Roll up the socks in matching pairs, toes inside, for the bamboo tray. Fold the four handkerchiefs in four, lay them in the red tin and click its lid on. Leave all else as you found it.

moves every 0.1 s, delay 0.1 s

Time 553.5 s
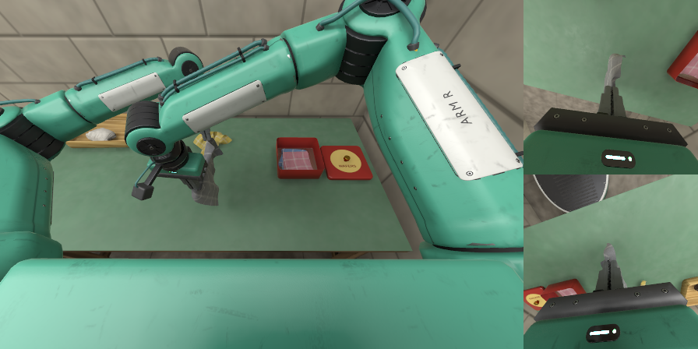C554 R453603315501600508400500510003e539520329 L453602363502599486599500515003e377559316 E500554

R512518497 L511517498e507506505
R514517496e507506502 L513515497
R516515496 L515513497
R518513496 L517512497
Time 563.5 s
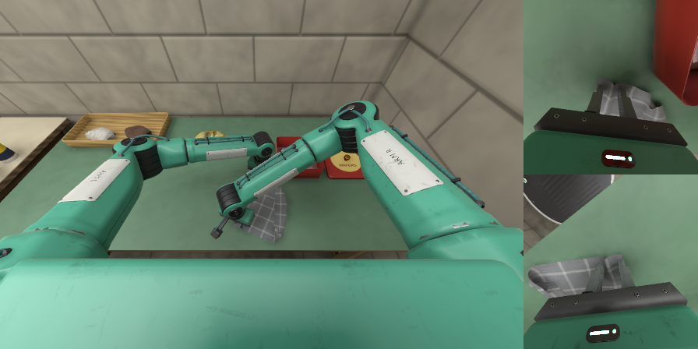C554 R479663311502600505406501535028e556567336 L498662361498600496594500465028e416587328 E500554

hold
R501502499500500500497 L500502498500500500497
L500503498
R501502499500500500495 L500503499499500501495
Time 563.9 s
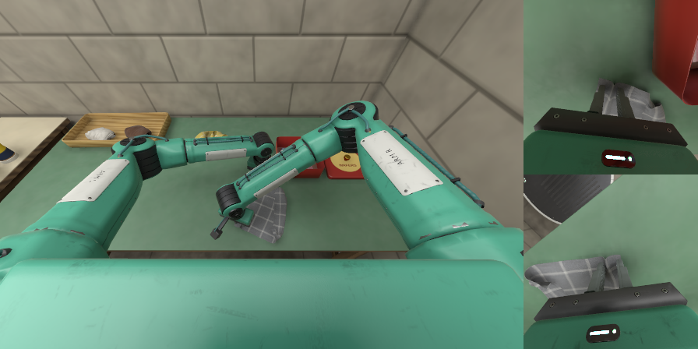C554 R479663311502600505406500535022e556567336 L498662361499600496594500465023e416587328 E500554

hold
R501502499500500500495 L500502498500500500494
L500502498500500500500
R500502500500500500497
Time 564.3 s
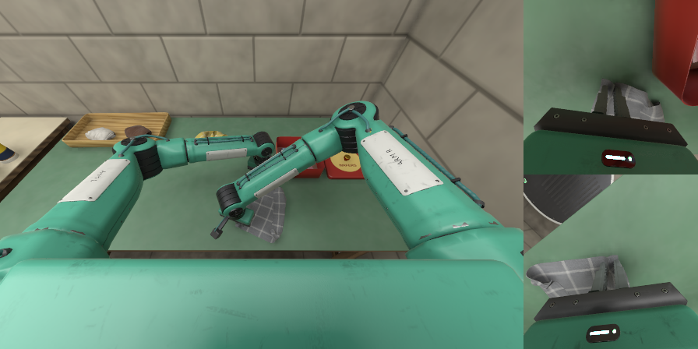C554 R479663311502600505406500535013e556567336 L498662361498600496594500465012e416587328 E500554

L500503499
R501502499501500500494 L500503499500500500494
R501502499501500500494 L499503498500500500494
L499502498
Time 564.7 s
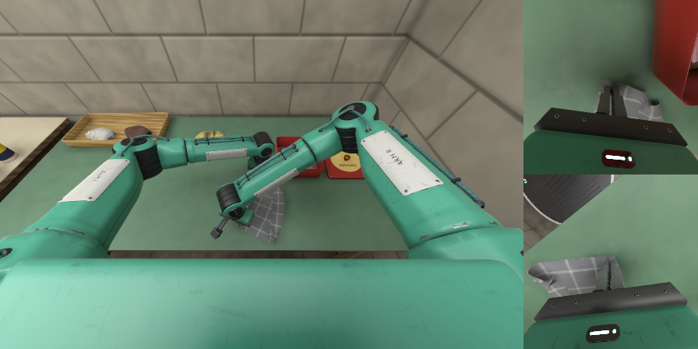C554 R479663311502600505407500536002e556567336 L498662361498600496594500465004e416587328 E500554

hold
hold
L499503498
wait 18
R501503499
hold
R501502499
hold
hold
hold
hold
hold
hold
hold
hold
R501503499
hold
R501502499
hold
hold
hold
hold
hold
hold
hold
hold
R501503499
hold
R501502499
hold
hold
hold
hold
hold
hold
hold
hold
hold
R501498499500499500500 L500498499
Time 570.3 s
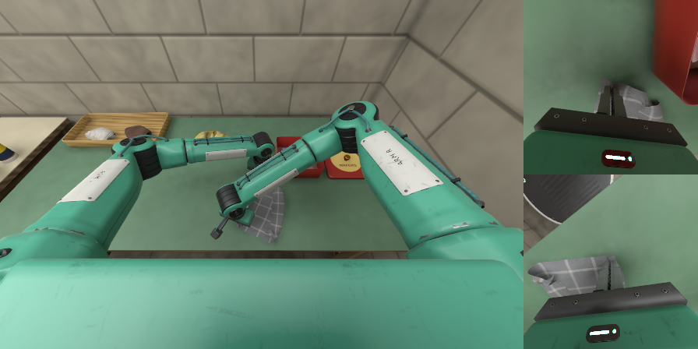C554 R479663311502600505407500535002e556567336 L498662361499600496594500465004e416587328 E500554

R501493499 L500492499499500501500
R501486499 L501485499499500501495
R501481499 L502481499
R502479499500500501500 L502479499499500500500
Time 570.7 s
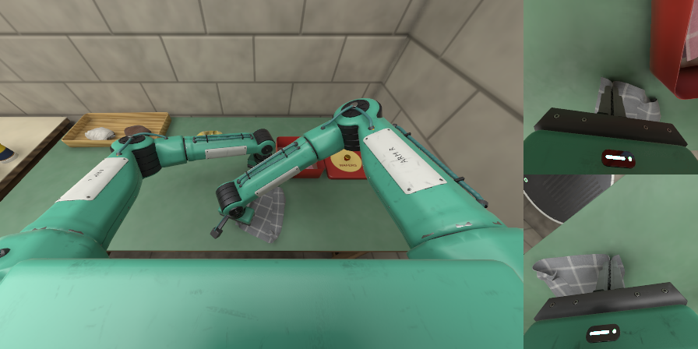C554 R479659310502600505406500535002e557565336 L498658361498600495594500465002e416586328 E500554

R502479499 L502478498
R504478498499499500500e508483502 L502477499499499500500
R506477497500498500500 L503476499500498500500
R510475495500496500500 L504475498500497500500
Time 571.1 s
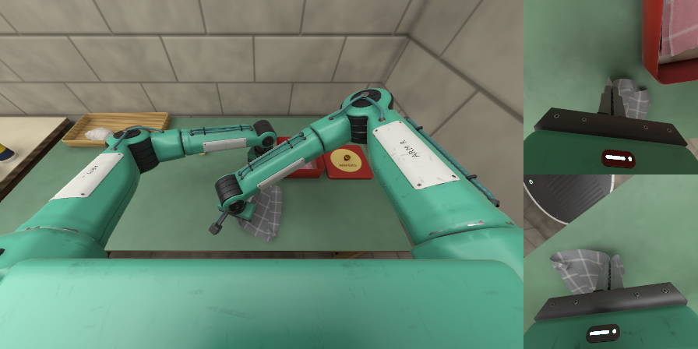C554 R481650310501600505406500534002e560560337 L499649361498600494594500466002e416582329 E500554

R513474493500495500500 L505474496500496501500
R516473493500495500500 L506472496499495501500
R518472492500494500500 L506472495499494500500
R518471492500494500500 L506472496500494500500
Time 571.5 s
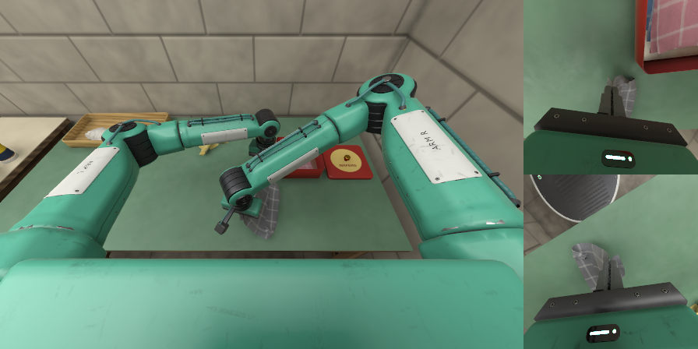C554 R486640308501600505404499527002e565552337 L501638360498600493596500472002e416578331 E500554

R518471491500494499500e519476497 L506470496500493500500e504486504
R518471492500494499500e519476496 L506470496499493501500e505485504
R518470493500493500500e521478495 L505469496499494500500e504485504
R517469494500494500500e522479494 L505469496500494500500
